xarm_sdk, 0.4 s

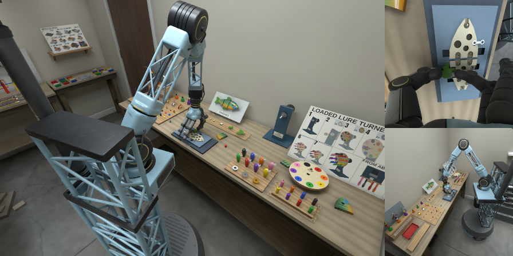R 561 -55 34, -12 -1 -99, -90 43 10, 25, tips 0 -26 158, 30 116 164, 0 22 160, -30 116 164. Base. Camera -332 -458 773, 73 35 -59, 40 -92 -4
arm.set_servo_cartesian([560.6, -54.9, 33.9, 174.2, -3.2, -115.0])
arm.set_gripper_position(141)
arm.move_thumb(0.0, -26.3, 157.6)
arm.move_index(30.3, 115.9, 163.9)
arm.move_middle(0.0, 22.2, 160.0)
arm.move_ring(-30.3, 115.7, 164.1)
base.move(0.0, 0.0, 0.0)

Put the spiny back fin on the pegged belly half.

arm.set_servo_cartesian([560.4, -55.6, 32.4, 174.2, -3.2, -115.0])
arm.set_gripper_position(128)
arm.move_thumb(0.0, -24.4, 156.7)
arm.move_index(30.3, 119.9, 161.7)
arm.move_middle(0.0, 21.2, 160.0)
arm.move_ring(-30.3, 119.1, 161.6)
